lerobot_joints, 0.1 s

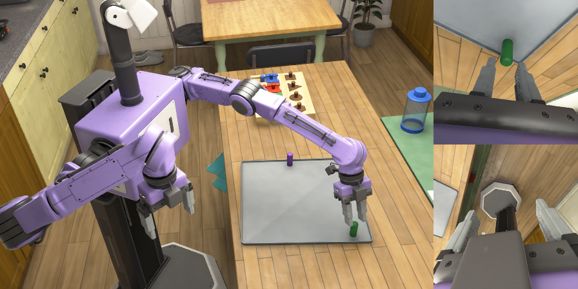R joints 160 70 55 112 0 -145 123, 375 -330 340, 0 0 -100, -41 -91 0, 94. L joints 106 -16 -10 35 47 -66 -26, 720 74 75, 24 -24 -94, 70 71 0, 33. Torso joints 709. Base. Camera 824 -863 1082, -39 68 -62, 89 45 -8
{"right_j1.pos": 159.7, "right_j2.pos": 70.2, "right_j3.pos": 54.9, "right_j4.pos": 112.0, "right_j5.pos": -0.1, "right_j6.pos": -145.4, "right_j7.pos": 123.0, "right_grip.pos": 100, "left_j1.pos": 105.5, "left_j2.pos": -15.7, "left_j3.pos": -10.4, "left_j4.pos": 34.9, "left_j5.pos": 47.2, "left_j6.pos": -65.5, "left_j7.pos": -25.8, "left_grip.pos": 35, "t1.pos": 709.1, "forward.pos": 0.0, "left.pos": 0.0, "turn_left.pos": 0.0}

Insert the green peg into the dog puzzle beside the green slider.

{"right_j1.pos": 159.8, "right_j2.pos": 70.3, "right_j3.pos": 54.9, "right_j4.pos": 112.1, "right_j5.pos": -0.1, "right_j6.pos": -145.5, "right_j7.pos": 123.1, "right_grip.pos": 100, "left_j1.pos": 103.9, "left_j2.pos": -15.7, "left_j3.pos": -10.5, "left_j4.pos": 34.6, "left_j5.pos": 46.7, "left_j6.pos": -63.8, "left_j7.pos": -26.7, "left_grip.pos": 35, "t1.pos": 709.2, "forward.pos": 0.0, "left.pos": 0.0, "turn_left.pos": 0.0}
